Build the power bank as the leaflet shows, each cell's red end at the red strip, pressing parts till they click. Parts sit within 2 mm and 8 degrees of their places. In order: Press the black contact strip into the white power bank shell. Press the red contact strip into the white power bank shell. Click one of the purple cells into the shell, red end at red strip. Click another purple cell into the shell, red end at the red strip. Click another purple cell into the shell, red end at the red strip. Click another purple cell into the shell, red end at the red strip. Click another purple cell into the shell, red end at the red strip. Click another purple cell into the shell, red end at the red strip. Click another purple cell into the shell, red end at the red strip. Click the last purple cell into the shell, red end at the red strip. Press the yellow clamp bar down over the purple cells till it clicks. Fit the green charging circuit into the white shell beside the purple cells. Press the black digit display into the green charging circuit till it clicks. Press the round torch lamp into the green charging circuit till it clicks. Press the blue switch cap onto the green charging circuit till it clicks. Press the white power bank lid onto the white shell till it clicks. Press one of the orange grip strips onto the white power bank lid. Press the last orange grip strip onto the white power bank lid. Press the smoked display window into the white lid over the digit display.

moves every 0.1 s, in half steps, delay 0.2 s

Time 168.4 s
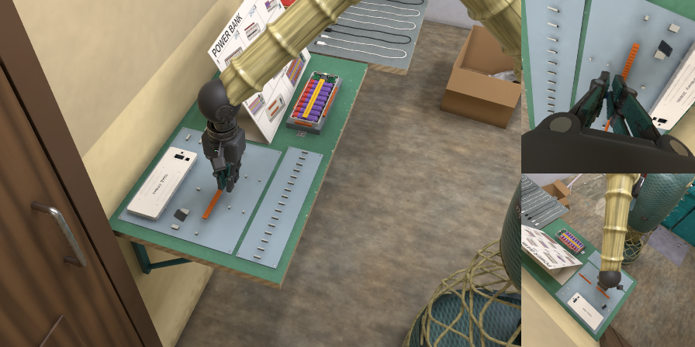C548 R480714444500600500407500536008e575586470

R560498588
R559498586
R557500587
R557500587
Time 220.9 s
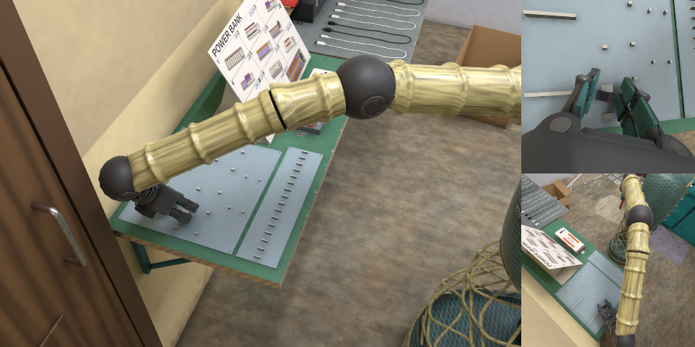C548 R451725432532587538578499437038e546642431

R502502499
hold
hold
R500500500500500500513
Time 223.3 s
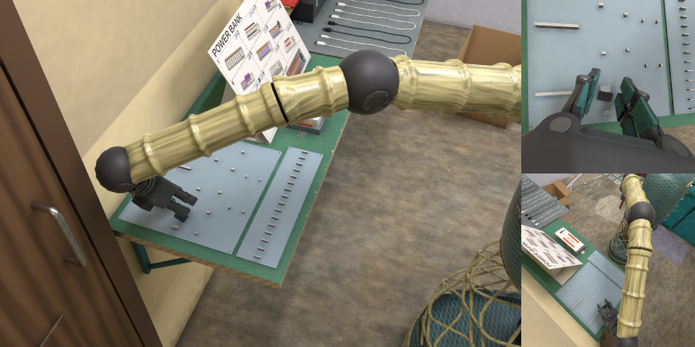C548 R451719432532587538578499437037e547639431

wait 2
R497502499479498517500e513432549
R496502495460494534500
R498490494450494542500e541366595
R498494490450494542500e544386592
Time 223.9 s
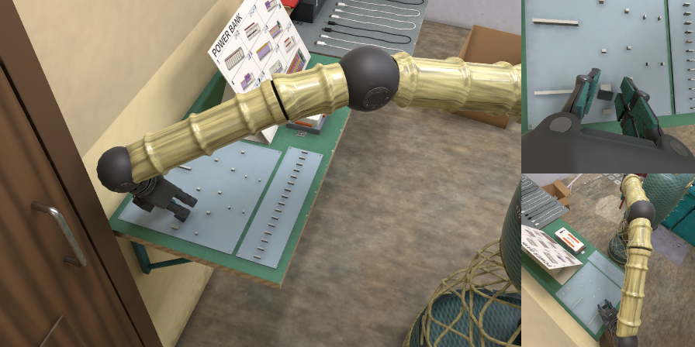C548 R450721431528590534578499438037e548634435

R495498489450494542500e544404597
R497498493451494544500e539426611
R498492494453496543500e534450631
R496492491456496542500e527476634
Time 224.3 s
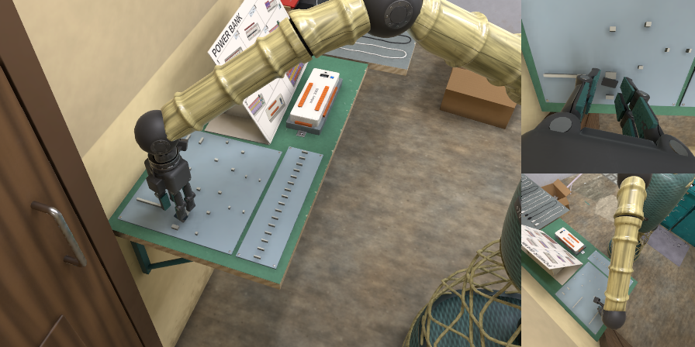C548 R450720430501600505581502441037e556610454

R495494487470496527500e514494587
R498498484e505502533
R498498486
R500500494498500501500
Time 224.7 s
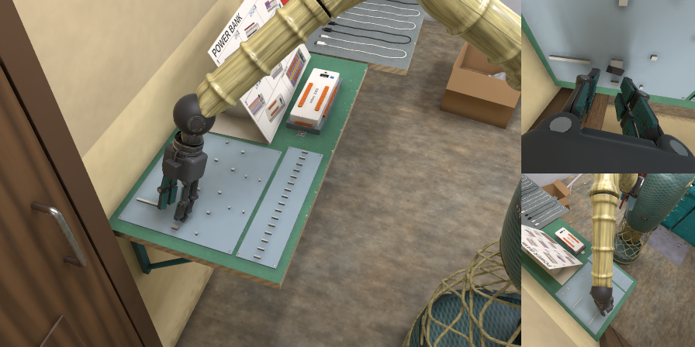C548 R449720428472592473581508442037e562603477

hold
hold
R500514496504500500500
R501528493509502501500
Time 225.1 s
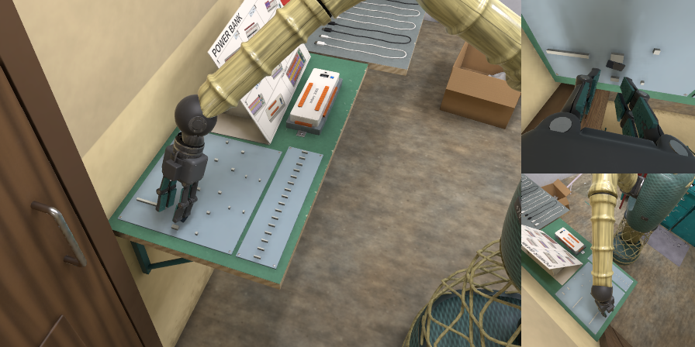C548 R448719427470591470581508443037e562604478

R502528495
R500520500
R501512502
R500508500
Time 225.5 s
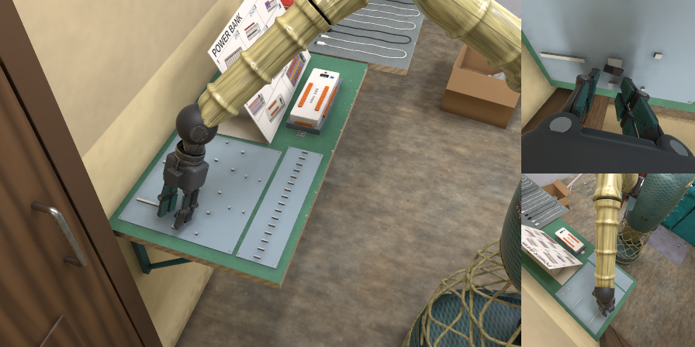C548 R449724426470592474581510442037e561604473

hold
hold
R500502500500500500490
hold
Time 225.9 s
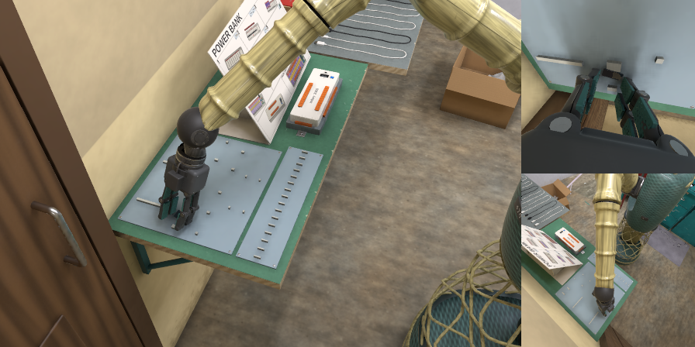C548 R449726426470592474581510442037e560605473

hold
hold
hold
R500500500500500500495
hold
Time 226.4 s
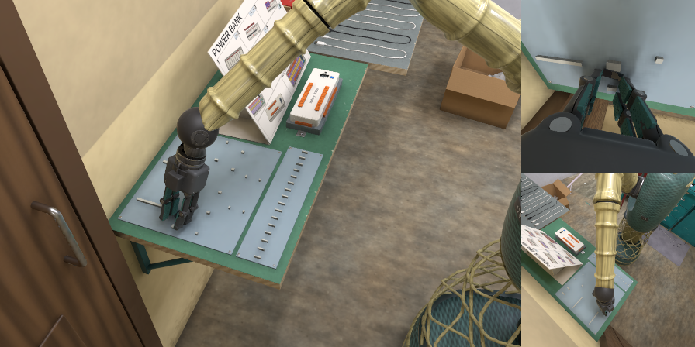C548 R449726426470592474581510442030e560605473

hold
R500492500
R500478500501498502500
R501460502503494501500
R507446506507490501500
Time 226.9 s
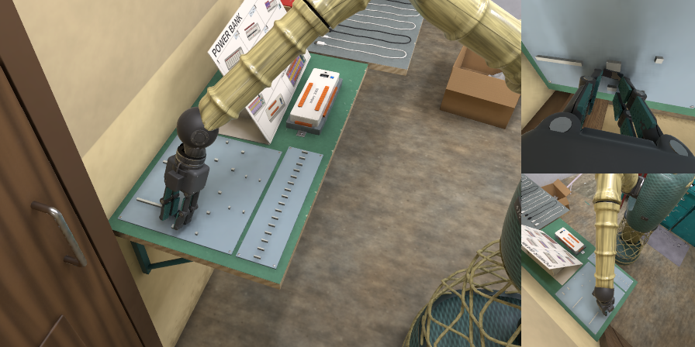C548 R449726426470592474581510442030e560605473

R527444524513480501500
R548450543518470501500e541452531
R566468561522462502500e544454545
R575488573528454499500e545458546
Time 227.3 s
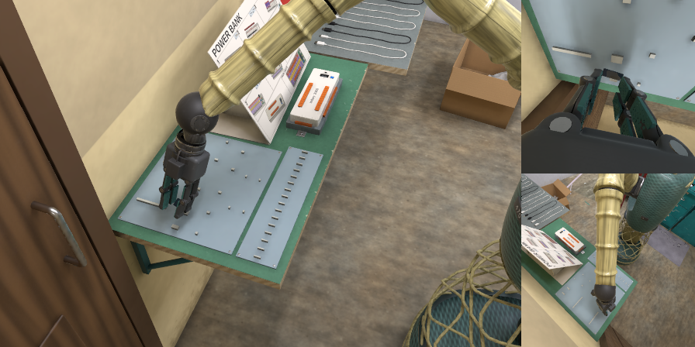C548 R451715428471593476586514450030e565598474

R578498574530448499500e542464543
R576500570532444498500e540468540
R574500571533440495500e537474539
R574502569531438492500e535478538
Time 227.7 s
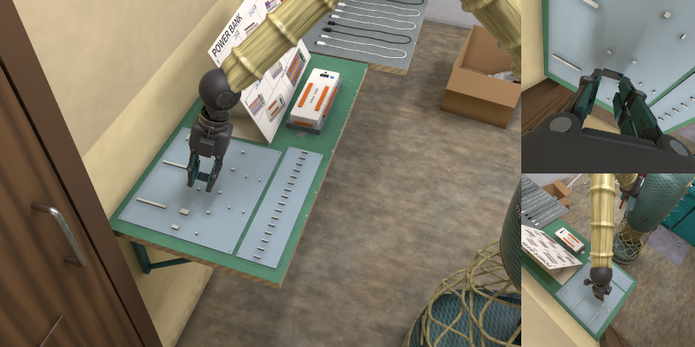C548 R467711443476596485596521485030e575589484

R571502568530436490500e532482541
R571500568530436488500e531486539
R568500567531434485500e529488540
R568502567530432483500
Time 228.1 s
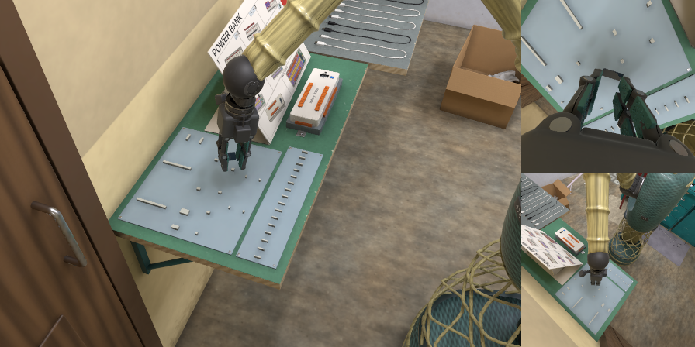C548 R483711457484599498593516534030e583584493

R562500567527432480500
R559500571525432477500
R556500572522434476500e521506546
R554502573522434474500e522508547
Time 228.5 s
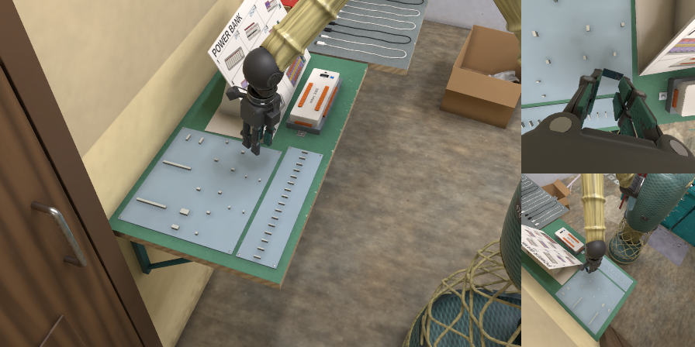C548 R497711472493599513564495577030e590581502

R549500577520434470500e518510544
R548500580519434468500e517510543
R547500582519436466500e517510541
R547500584518436465500e519510540
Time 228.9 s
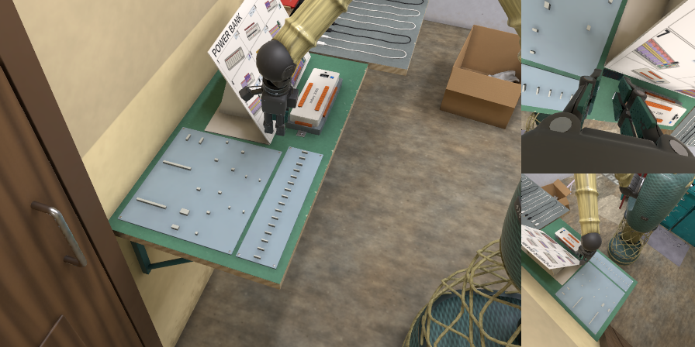C548 R509711488502596526517474595030e595582512

R546500585515438462500e520510539
R548500586512442461500e522510538
R551500587512444461500e524508538
R552498589509446459500e527508539
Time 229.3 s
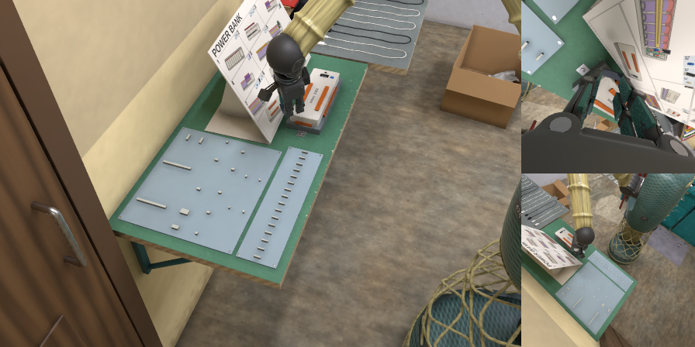C548 R519711506510591540463466587030e600584522

R550498592509450459500e530508537
R551500594507454460500e532508537
R550500592505462465500e534506536
R551500587505468470500e536504535
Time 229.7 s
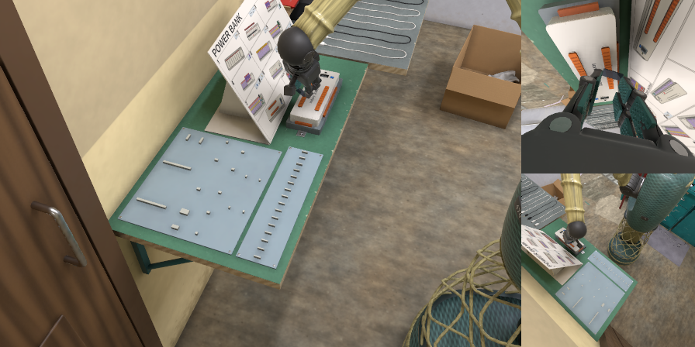C548 R530710526518584551424479562030e607586531

R543500573505474476500e534506529
R533502560503482481500
R523506540502490488500
R514510524
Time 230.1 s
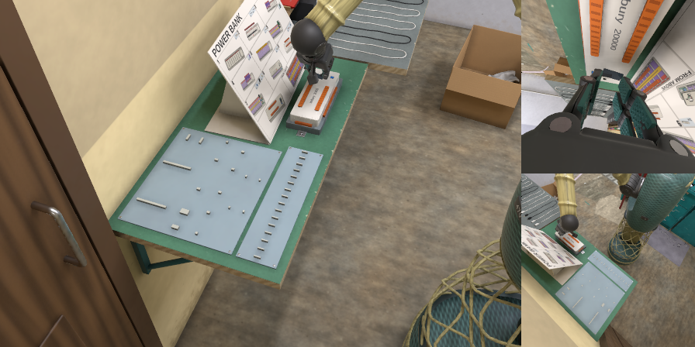C548 R541711544522578558408496540030e615587539

R506506510
hold
hold
hold
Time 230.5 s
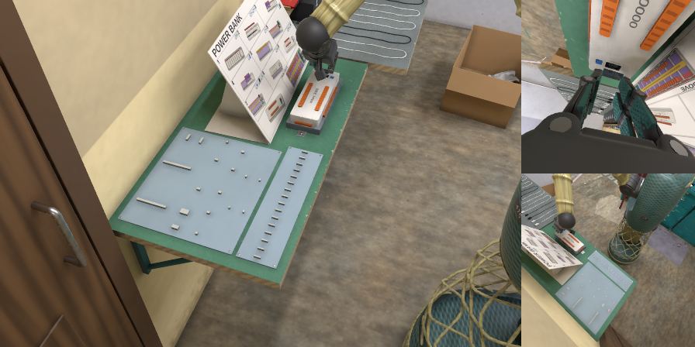C548 R544712550523577560407501536030e618588541

R502504499
R504508500
R504510498
R501510497499500498500
R499508498
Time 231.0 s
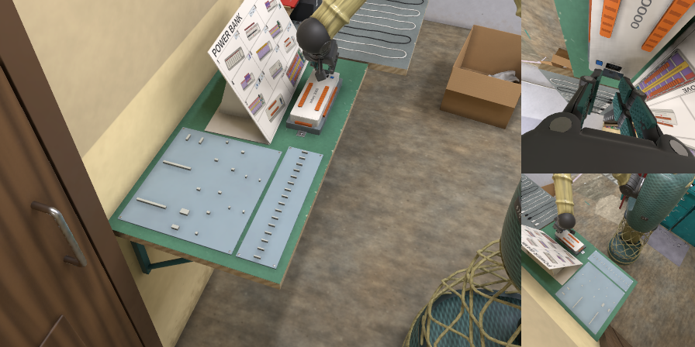C548 R545713550523577560407500536030e617588541

R500506500
hold
R500500500501500502510
R499500498500500500507
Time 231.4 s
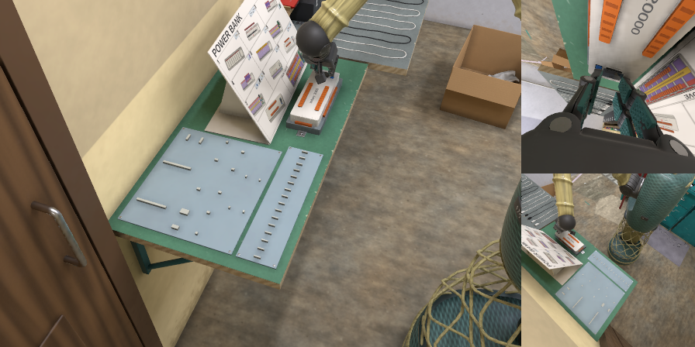C548 R545715550524577560407501536030e616589541

hold
hold
hold
hold
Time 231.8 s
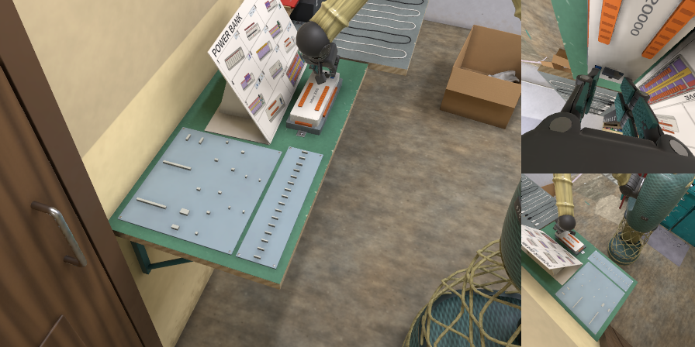C548 R545715550524577560407502536037e616589541

R500490500e506500504
R500486500498500501463e515498509
R503490501487500505500e539508532
R503498503474500511500e565522558
R502502506467500514500
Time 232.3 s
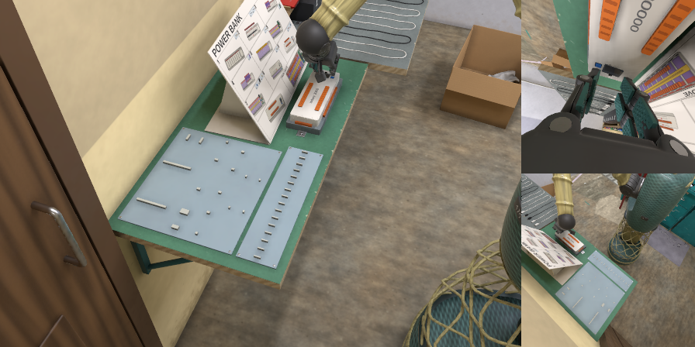C548 R545714550524577559407501536037e617589542

R502504504465500514500
R501504502467500514500
R501504502466500512500e574558569
R502504504466500512500
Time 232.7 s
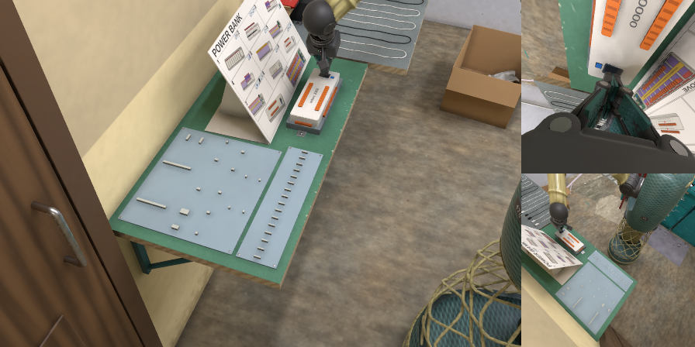C548 R545714551516590540407501536000e632595555

R502506506467500514500
R502506504467500514500
R503504501469500513500e561578555
R500502500480500508500
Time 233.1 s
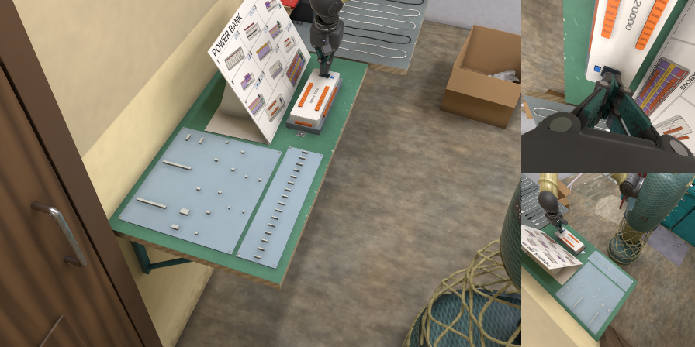C548 R545715552507599516406501535000e648608569

R500502500
R498504496
R500506494
R501510493
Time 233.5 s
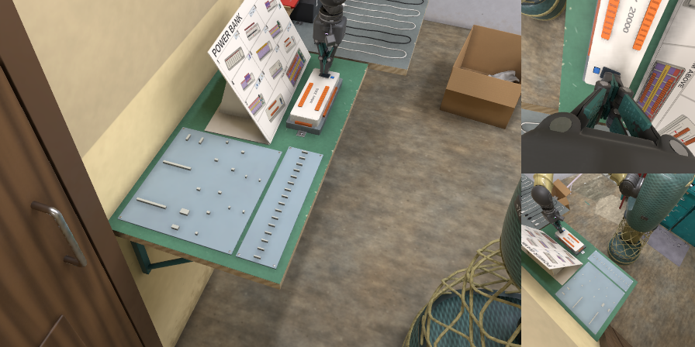C548 R545717553500600500406500535000e656619576

R500514496
R500516500
R500516504
hold
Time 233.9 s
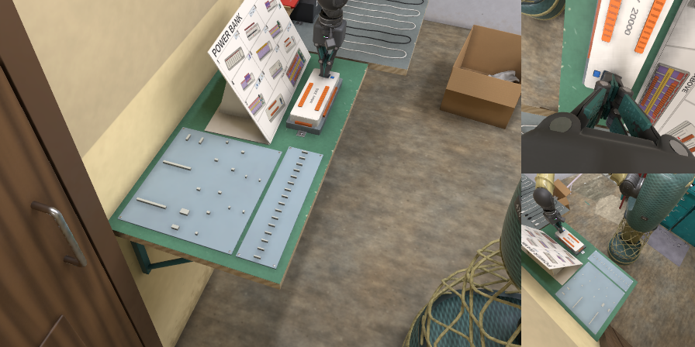C548 R545719551501600500406500535000e655619576

hold
hold
R501506502
R501498502
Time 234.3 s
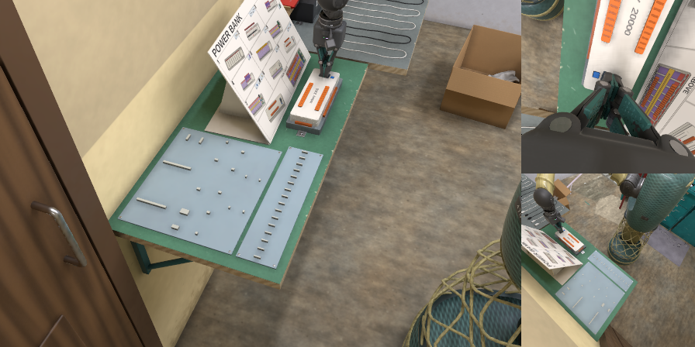C548 R545719551500600500406500535000e655620577

R501492502
R501486502e502500499
R500482500
R501480497
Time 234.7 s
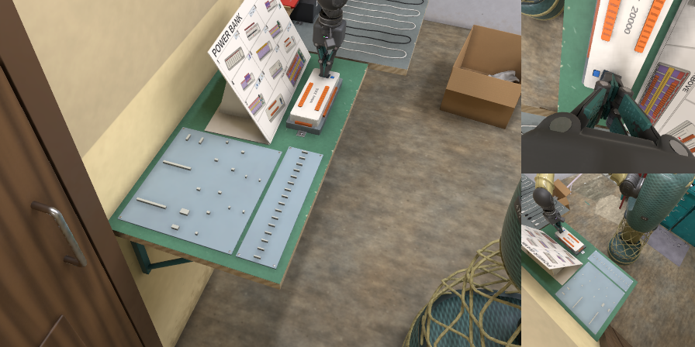C548 R545718552501600500406500535000e656619576

R501466497
R500450494500500500540
R495436483500502500540e504482490
R490432471499502498540e497486493
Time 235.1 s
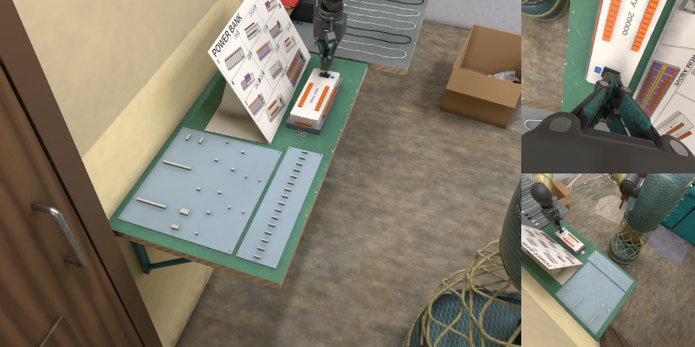C548 R545712552500600500406500535000e657618576

R485442463499500498540e488478487
R484456457500498500540e482470482
R486470460500500500540e482476483
R490478470500500500534
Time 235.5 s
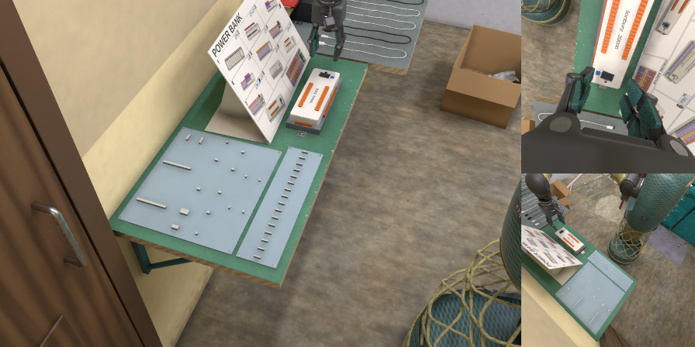C548 R543699546501600500407501536058e657613573

R494490485
hold
hold
hold
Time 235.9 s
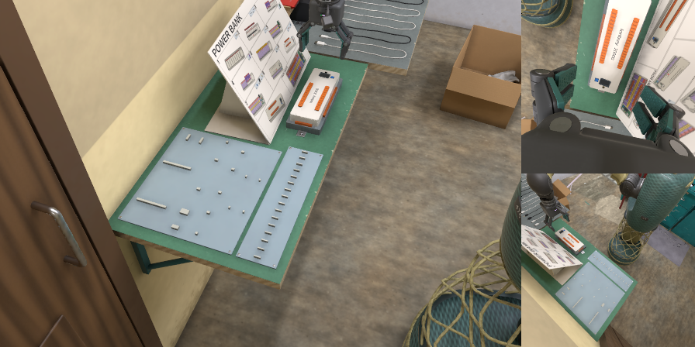C548 R541695541501600500407501536100e654609570

R501498497
hold
hold
hold
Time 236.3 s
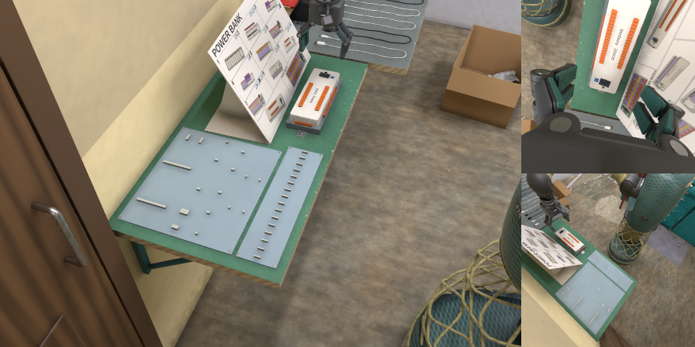C548 R541695541501600500407501536100e654609570

hold
hold
hold
hold
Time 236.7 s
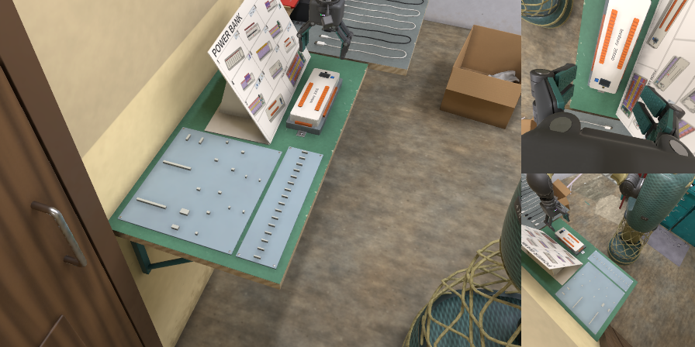C548 R541695541501600500407501536100e654609570

done
